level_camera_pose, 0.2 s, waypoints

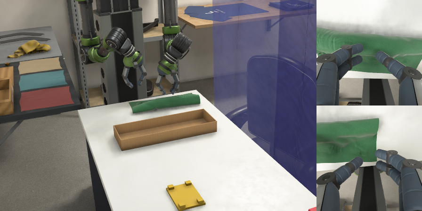R -140 690 1772, 0 100 0, -96 0 -28, 22, tips 0 -20 145, 12 19 147, -12 19 147. L 13 734 1769, 0 100 0, -97 0 -25, 22, tips 0 21 146, 12 -19 147, -12 -19 146. Base. Camera 1604, -2 42 91, 100 5 0
R465672693500600500404500472022t500500500i500500500m500500500 L503684692500600500403500475022t500500500i500500500m500500500 B500500500

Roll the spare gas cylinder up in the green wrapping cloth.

R465672693500600500404500471021t500501501 L502689696501600500404501473022i500499500 B500500499
